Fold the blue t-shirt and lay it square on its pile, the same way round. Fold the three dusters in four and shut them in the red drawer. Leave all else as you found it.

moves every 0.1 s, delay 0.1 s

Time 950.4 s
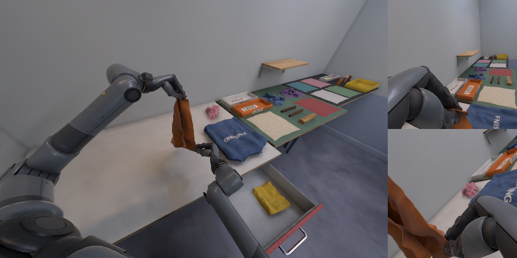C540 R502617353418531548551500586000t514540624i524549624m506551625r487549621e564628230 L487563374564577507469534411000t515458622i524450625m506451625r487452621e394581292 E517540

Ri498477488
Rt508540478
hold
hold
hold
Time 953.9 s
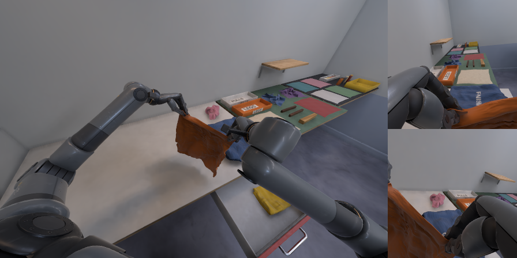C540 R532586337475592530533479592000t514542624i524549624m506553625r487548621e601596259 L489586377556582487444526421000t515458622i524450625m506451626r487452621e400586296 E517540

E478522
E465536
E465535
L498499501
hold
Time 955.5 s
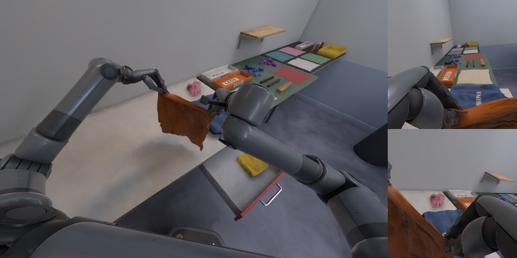C549 R515582342470592526519479596000t514542624i524549625m506553625r487548621e596592275 L466582376557582496456526414000t515458622i524450625m506451626r487452621e391582282 E509549

R500518499503501499500 L500522500501502502500
R501522499503502499500 L500526499501502502500
R500520497503502500500e505506489 L499523498502501502500
R496519492501502500500e502506491 L495520493500501502500
R491517487498501501500e498507494 L491517487498500503500
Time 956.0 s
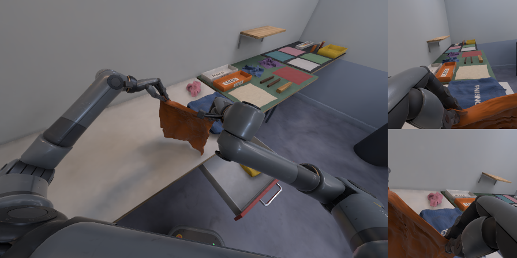C549 R514591341472591531521475594000t514542624i524549625m506553625r487548621e597595271 L467593374555583495453526415000t515458622i524450625m506451626r487452621e391586279 E509549

R486516481497500501500 L485515481498500503500
R483516476497500501500 L481515477497500502500
R482515474497500501500 L481514476497500502500
R482515475497499501500 L482514476498500502500
R483515476497499501500 L482514477498500502500
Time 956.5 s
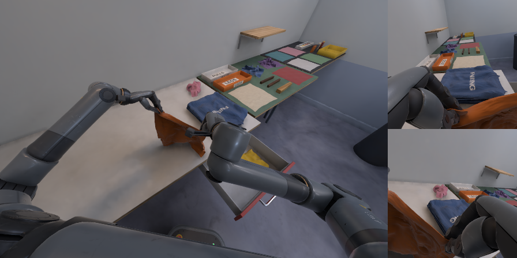C549 R507600330472592526522480595000t514542624i524549625m506553625r487548621e594600269 L459602363552585491453520414000t515458622i524450625m506451626r487452621e386587269 E509549

R484515476497500501500 L483514478e490496475
R485515478497500501500 L484513479498501502500
R486515480497500501500 L485512481497501502500
R487515482497500502500e494507497 L487512483497500502500
R488515483497500502500e494506497 L488513484497500502500
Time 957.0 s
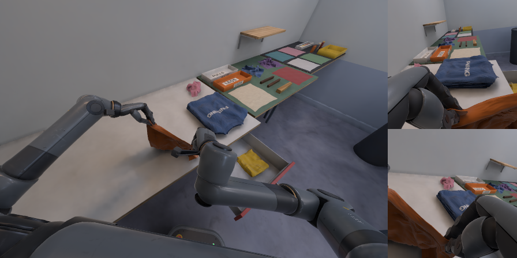C549 R499608319471593522522484596000t514542624i524549625m506553625r487548621e588605267 L451609352550586488452516414000t515457622i524450625m506451626r487452621e382586256 E509549

R489515484496500501500 L488513485497500502500
R489515484496500501500 L488513485497500502500
R488516484497499501500 L488514485498500502500
R488517483497499501500 L488515485498501502500
R489518484497500501500 L488516485498500502500
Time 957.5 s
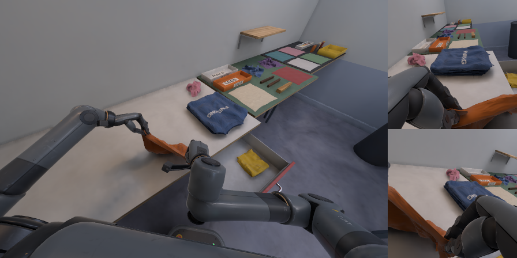C549 R492616309469594516522491597000t514542624i524549625m506553625r487548621e584609264 L444617343548586483452510413000t515457622i524450625m506451626r487452621e380585245 E509549

R489518484498500501500 L489517485498500502500
R489519484498500501500 L489518486498500501500
R490518486498500501500e496504494 L489517487498500501500
R493512491498500501500 L493511492
hold
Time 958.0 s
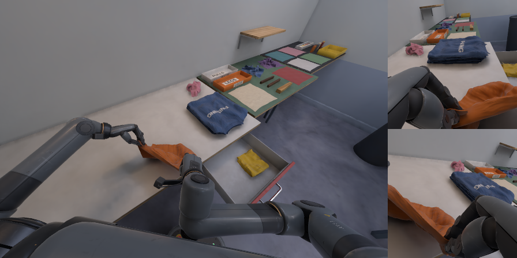C549 R488625303469594513522494597000t514542624i524549625m506553625r487548621e582612262 L439626336546586481452506412000t515457622i524450625m506451626r487452621e380586239 E509549

hold
R500500499
hold
hold
R505487507502500499500 L505487508501504500500
R511474515504501498500 L511475517502507499500
